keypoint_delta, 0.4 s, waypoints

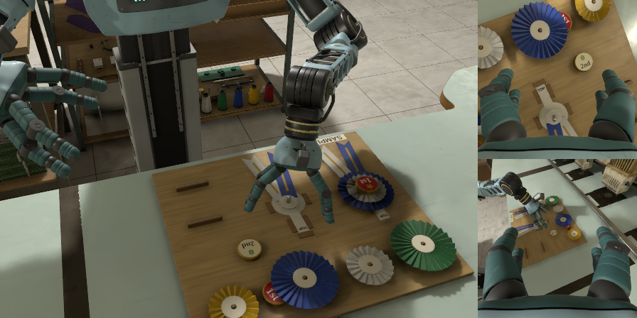R -208 360 479, 86 52 0, -5 8 -100, 112, tips 19 -66 131, 19 66 131, -19 66 131, -19 -66 131. L 92 611 561, -12 88 -46, -99 -8 10, 112, tips 19 72 127, 19 -71 128, -19 -70 129, -19 72 128. Base. Camera 1510, 0 66 75, 100 0 0

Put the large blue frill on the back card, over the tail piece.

R500500500500500500500500500 L539532409463451483441429401t500501500i500498499m500497498r500501499 B500500500
